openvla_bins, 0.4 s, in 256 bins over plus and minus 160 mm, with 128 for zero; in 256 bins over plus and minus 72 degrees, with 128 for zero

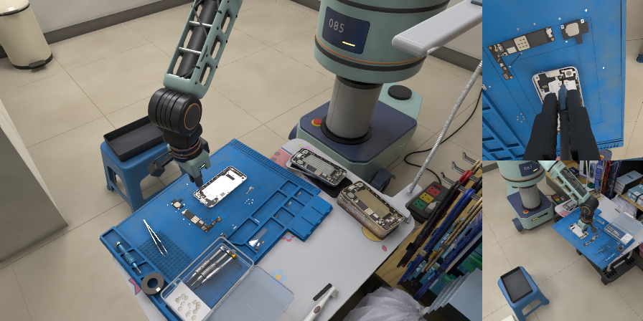R -104 58 787, 8 65 76, -70 -50 50, 10. Camera 1083, -1 -70 -71

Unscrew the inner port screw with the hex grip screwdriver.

127 126 130 129 185 186 0
